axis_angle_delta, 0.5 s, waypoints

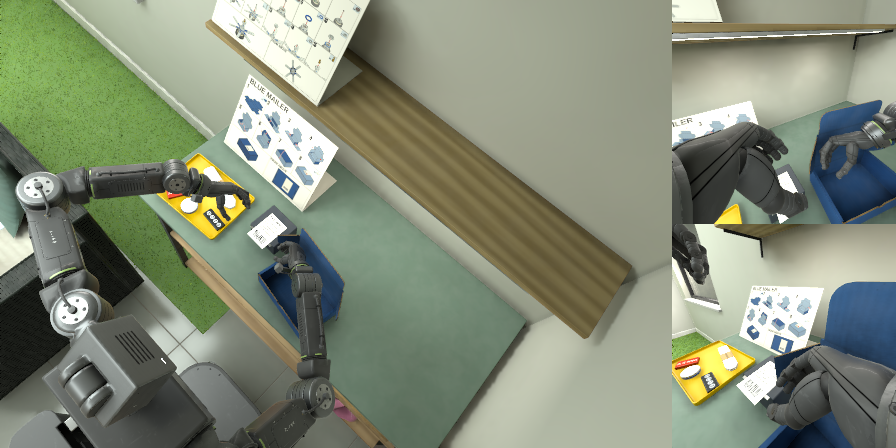R 552 133 182, -25 62 -74, 93 37 0, 22, tips 12 22 105, 18 56 105, 3 57 105, -10 57 102, -23 59 92. L 515 268 323, -5 -58 -81, -99 11 -2, 52, tips 12 -7 105, 18 -71 105, 3 -72 105, -10 -72 102, -23 -73 91. Base. Camera 191 -236 1505, 38 22 -90, 69 -71 12

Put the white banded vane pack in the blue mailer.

right position: 0.0 0.0 0.0; gripper: 2.2; thumb: 0.0 0.0 0.0; index: 0.0 0.0 0.0; middle: 0.0 0.0 0.0; ring: 0.0 0.0 0.0; little: 0.0 0.0 0.0
left position: 0.0 -0.1 0.0; gripper: 5.2; thumb: 0.0 0.0 0.0; index: 0.0 0.0 0.0; middle: 0.0 0.1 0.0; ring: 0.0 0.0 0.0; little: 0.0 -0.1 0.0
base: 0.1 1.5 -0.8
